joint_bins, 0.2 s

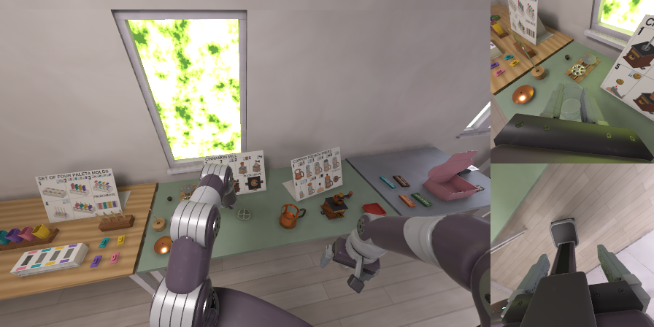R joints -6 -2 15 131 0 35 6, 311 -162 1285, 0 0 -100, 0 -100 0, 94. L joints 13 51 33 79 76 -49 146, 493 457 1107, 19 80 -57, 91 -36 -20, 34. Torso joints 981. Base. Camera 22 32 1866, 71 28 -65, 37 -93 0

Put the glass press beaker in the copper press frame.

128 128 128 128 128 128 128 255 124 138 127 115 144 135 150 92 128 128 128 128
